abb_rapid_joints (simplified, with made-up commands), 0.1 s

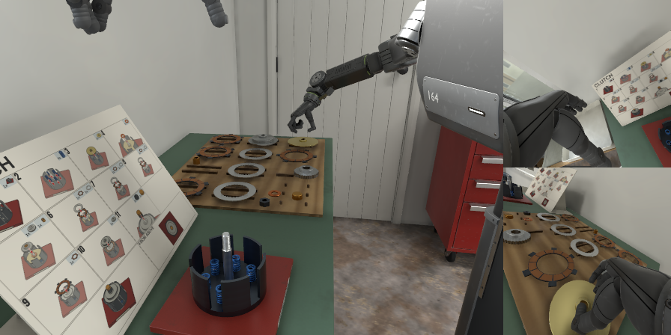R joints 120 113 -137 62 135 -68 -66, 247 -625 53, -6 36 -93, 99 17 1, 24, tips 14 14 90, 13 65 91, 5 37 62, -8 34 56, -18 33 50. L joints 144 48 -124 101 98 -67 49, 538 221 420, 0 0 -100, -100 0 0, 81, tips 13 10 103, 18 -89 104, 3 -90 105, -11 -90 102, -24 -88 86. Torso joints 791. Base. Camera 477 526 410, -4 -92 -38, -100 5 -3
T_ROB_R: MoveAbsJ [119.7,112.7,-137.0,62.3,134.6,-67.9,-66.3], v10, fine, tool0;
T_ROB_R: g_MoveTo 24.0;
T_ROB_R: Set_thumb [13.5,14.1,90.4];
T_ROB_R: Set_index [13.3,64.7,91.2];
T_ROB_R: Set_middle [5.3,36.7,62.4];
T_ROB_R: Set_ring [-8.2,34.1,55.5];
T_ROB_R: Set_little [-18.3,33.2,50.2];
T_ROB_L: MoveAbsJ [144.0,47.6,-123.7,101.4,97.7,-67.4,48.9], v10, fine, tool0;
T_ROB_L: g_MoveTo 80.6;
T_ROB_L: Set_thumb [12.6,10.4,103.3];
T_ROB_L: Set_index [17.7,-89.0,104.3];
T_ROB_L: Set_middle [3.4,-89.5,105.2];
T_ROB_L: Set_ring [-10.5,-90.1,102.1];
T_ROB_L: Set_little [-23.7,-87.9,85.7];
Set_torso [791.4];
Set_base [0.0,0.0,0.0];

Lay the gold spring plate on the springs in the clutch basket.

T_ROB_R: MoveAbsJ [123.1,112.4,-139.2,57.9,134.6,-68.9,-66.7], v200, fine, tool0;
T_ROB_R: g_MoveTo 24.1;
T_ROB_R: Set_thumb [13.0,13.8,90.1];
T_ROB_R: Set_index [12.8,64.8,91.3];
T_ROB_R: Set_middle [5.3,36.7,62.8];
T_ROB_R: Set_ring [-8.3,34.2,55.4];
T_ROB_R: Set_little [-18.1,33.2,50.3];
T_ROB_L: MoveAbsJ [144.0,47.7,-123.8,101.5,97.6,-67.4,48.9], v10, fine, tool0;
Set_base [0.1,0.0,0.0];
